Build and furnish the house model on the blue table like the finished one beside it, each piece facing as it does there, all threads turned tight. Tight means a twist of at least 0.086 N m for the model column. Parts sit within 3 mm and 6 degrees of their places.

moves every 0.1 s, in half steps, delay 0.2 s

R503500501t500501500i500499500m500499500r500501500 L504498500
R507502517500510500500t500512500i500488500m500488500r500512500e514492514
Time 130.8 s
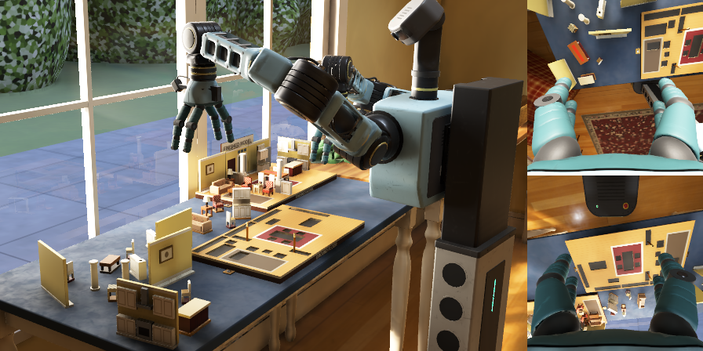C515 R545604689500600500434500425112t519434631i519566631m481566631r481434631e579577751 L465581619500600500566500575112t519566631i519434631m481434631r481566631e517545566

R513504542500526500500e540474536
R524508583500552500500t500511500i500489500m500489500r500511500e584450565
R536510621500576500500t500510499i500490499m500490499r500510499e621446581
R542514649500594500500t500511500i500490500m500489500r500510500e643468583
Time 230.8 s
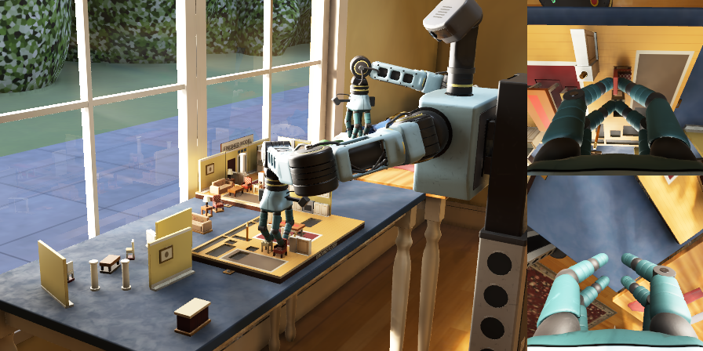C515 R577616804500600500477500597017t519483631i519516631m481516631r481483631e651577791 L507654665501600502446503416002t519509632i519491632m481494630r481506630e523589589

Lt500505499i500493499m500494500r500505500
Lt500505499m500494500r500505500
Lt500502500i500497499r500506501
Lm500497500r500506501
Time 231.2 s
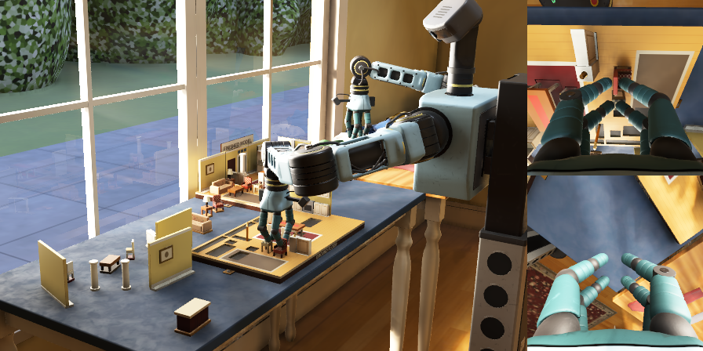C515 R577616804500600500477500597017t519483631i519516631m481516631r481483631e651577791 L507654665501600502446503416013t519514631i519486632m481489630r481510630e523589589

L501490497r500506501
L501472497m500499501
L495456487500506500500r500502501
L486446469500514500500r500499500
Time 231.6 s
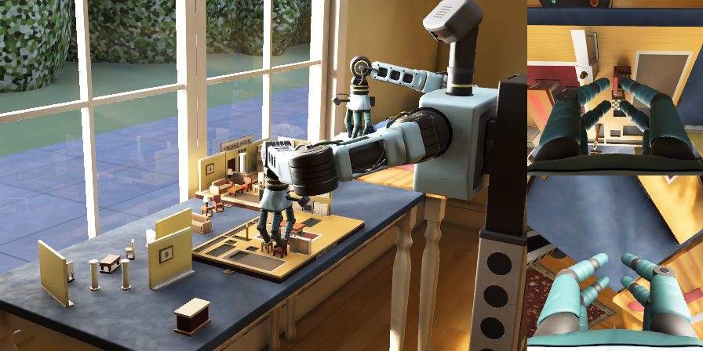C515 R577616804500600500477500597017t519483631i519516631m481516631r481483631e651577791 L507653665501600502446503416014t519515631i519485631m481486631r481516631e523589589

L468452435500530500500r500498500
L451464399501548502500
L437478368499562503500t500512500i500489500m500488500r500510500
L427490350499570503500t500519500i500481500m500480500r500518500
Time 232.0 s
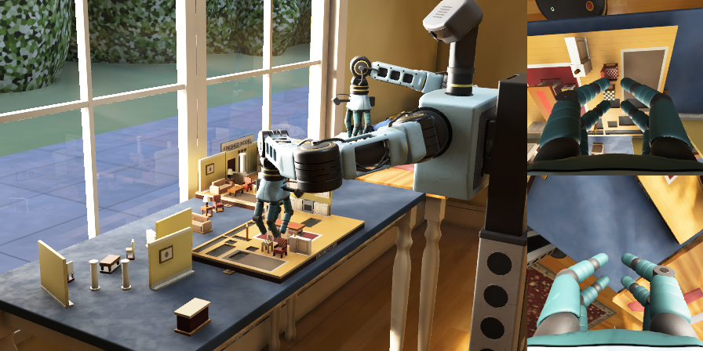C515 R577616804500600500477500597017t519483631i519516631m481516631r481483631e651577791 L503645656501600502434503425014t519515631i519485631m481486631r481515631e527585582

L425496345499574503500
L424498343499576503500r500512500
L424500343499576503500
L422500344497576503500
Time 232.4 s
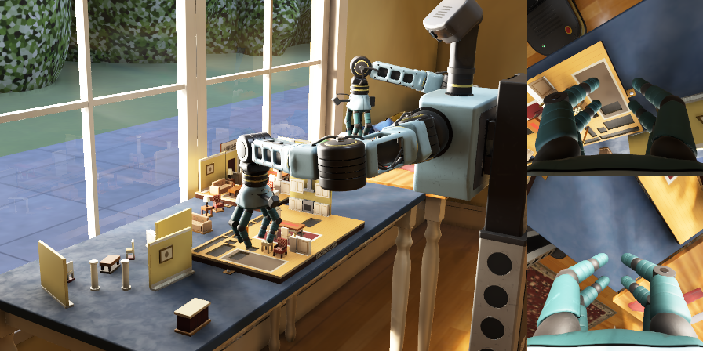C515 R577616804500600500477500597017t519483631i519516631m481516631r481483631e651577791 L490644631501600502410502457048t519533632i519468631m481468632r481531631e538581571

L422500344497574503500
L424500343497574503500
L424500343497574503500
L426502347497574503500
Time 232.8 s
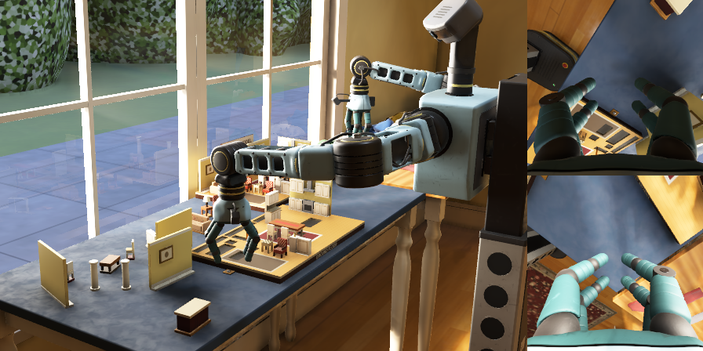C515 R577616804500600500477500597017t519483631i519516631m481516631r481483631e651577791 L477644606501600502400501499051t519533631i519466631m481466631r481533631e543579567

L431506360497568503500
L440512377496560501500
L457520408496546501500
L472528440498530501500
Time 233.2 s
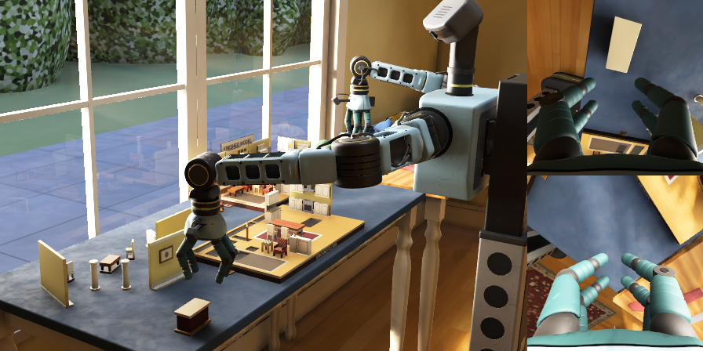C515 R577616804500600500477500597017t519483631i519516631m481516631r481483631e651577791 L466645582501600501407500537051t519534631i519466631m481466631r481533631e540580569

L487528468
L496520489
hold
hold
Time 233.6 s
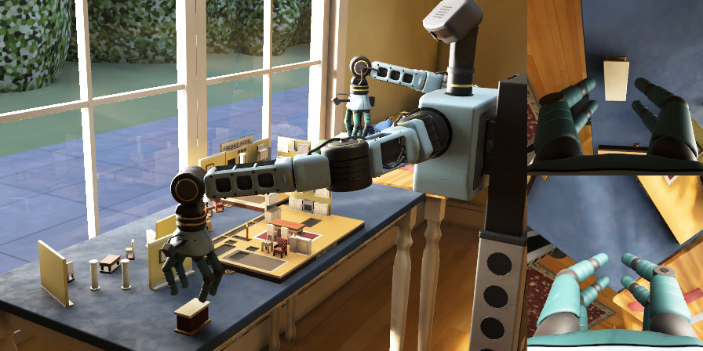C515 R577616804500600500477500597017t519483631i519516631m481516631r481483631e651577791 L462649574501600501413500549051t519534631i519466631m481466631r481533631e537582571

hold
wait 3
L503498501
hold
hold
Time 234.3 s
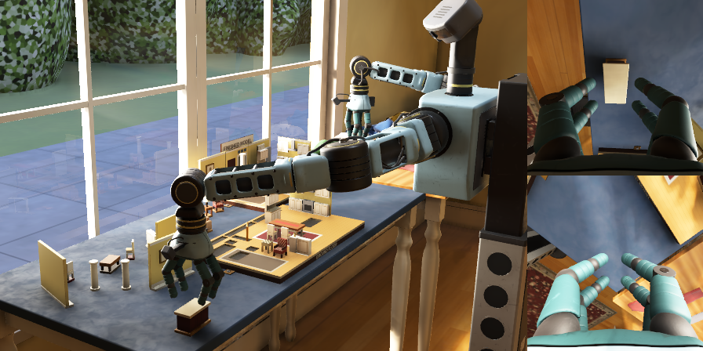C515 R577616804500600500477500597017t519483631i519516631m481516631r481483631e651577791 L462649574500600500413500549051t519534631i519466631m481466631r481533631e537582571

L503516501
L503534501
L503544501498502501500
L502540499
L502526499
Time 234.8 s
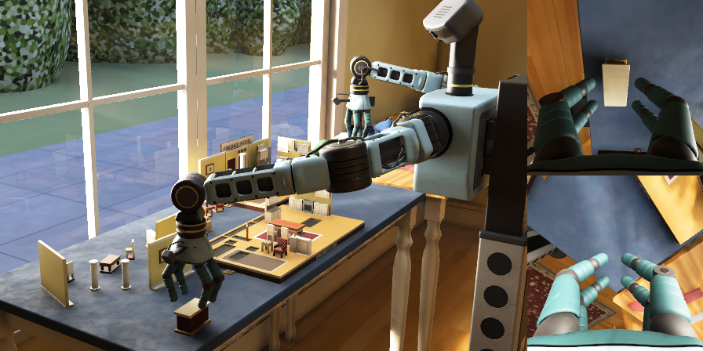C515 R577616804500600500477500597017t519483631i519516631m481516631r481483631e651577791 L462654574501600500413501549051t519534631i519466631m481466631r481533631e537583572

L503512501501500502500
L503502501
Lt500495500i500506500m500506500r500495500
Li500510500m500510500
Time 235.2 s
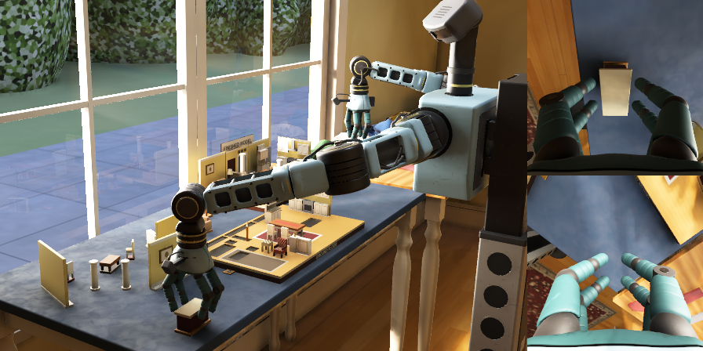C515 R577616804500600500477500597017t519483631i519516631m481516631r481483631e651577791 L462657574500600500413500550051t519534631i519466631m481466631r481533631e536584572

Lt500495500i500505500m500505500r500495500
Lt500494500i500505500m500506500r500495500
Lt500494500i500504500m500504500r500494500
Lt500496499i500505499m500506499r500495499
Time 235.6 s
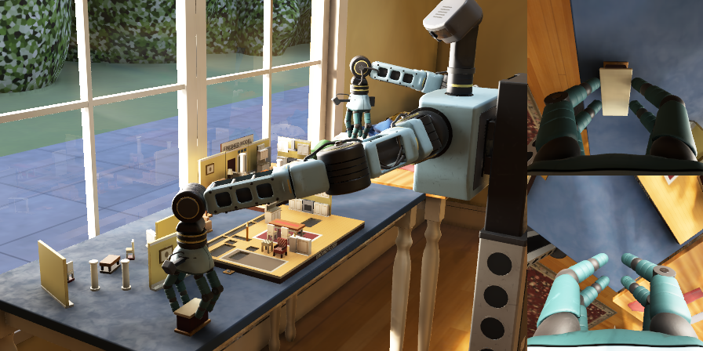C515 R577616804500600500477500597017t519483631i519516631m481516631r481483631e651577791 L462657574500600500413500550039t519528632i519473631m481473632r481529631e536584572

Lt500491497i500516496m500516495r500486496
Lt500485495i500525491m500525491r500477492
Lt500486495m500524491r500478492
Li500522492m500522492r500479493
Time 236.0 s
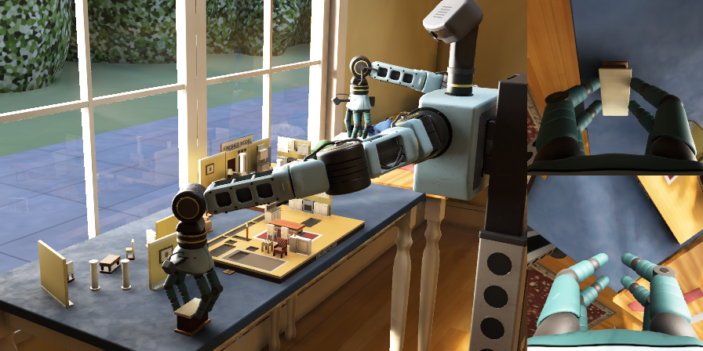C515 R577616804500600500477500597017t519483631i519516631m481516631r481483631e651577791 L462657574500600500413500550035t519525631i519475631m481475631r481526631e536584572

hold
Lt500486496i500523492m500523492r500478493
Lt500485496i500525491m500525491r500476492
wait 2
L503490501
L503480503500502500500
L513460521500512500500
